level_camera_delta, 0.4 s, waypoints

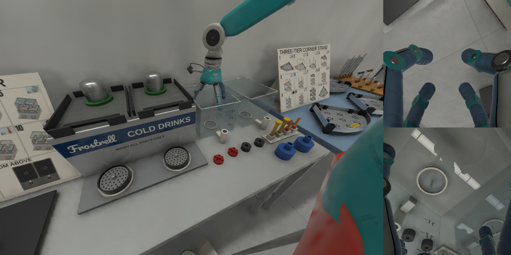R 73 252 485, 0 100 1, 94 0 34, 126, tips 0 -72 123, 91 0 113, 0 70 124, -89 0 115. L -458 163 -195, -1 100 1, 79 0 62, 45, tips 0 30 123, 29 0 123, 0 -29 123, -29 0 123. Base. Head -38 40. Camera 1106, 0 64 77, 100 0 0

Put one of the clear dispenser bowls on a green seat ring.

R499489500500500500500t500453442i526500466m500552435r472500462 L500500500500500500501i501500500m500499500r499500500 B500500500
